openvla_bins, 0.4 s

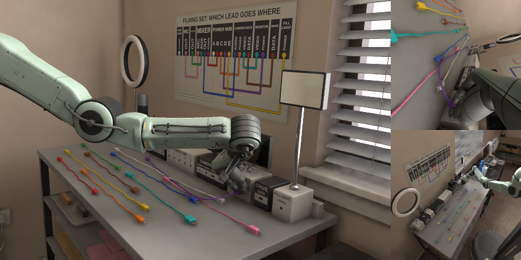R 123 167 987, 42 75 51, -59 -19 78, 2, tips 18 41 149, 22 71 150, 8 54 75, -14 52 67. Base. Camera 1217, 3 -98 -22

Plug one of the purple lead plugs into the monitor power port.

124 122 123 128 128 128 13 128 126 129 127 130 128 128 128 128 128 128 128 128 128 128
